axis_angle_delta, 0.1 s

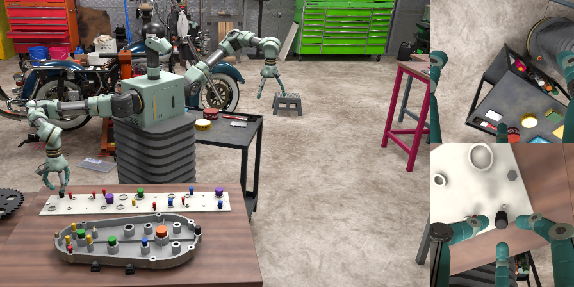R 80 -585 1048, 0 0 -100, -99 17 0, 41, tips 0 -28 146, 25 14 146, -24 14 147. L 413 436 1300, 0 0 -100, 0 -100 0, 142, tips 0 82 147, 71 -41 147, -71 -41 147. Base. Camera 1482 -1204 1909, -59 68 -42, 75 66 1

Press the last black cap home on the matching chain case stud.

right position: 0.0 -0.1 0.0; thumb: 0.0 0.0 0.0; index: 0.1 0.0 0.0; middle: 0.0 0.0 0.0
left position: 0.0 0.0 0.0
base: 0.0 0.0 0.0
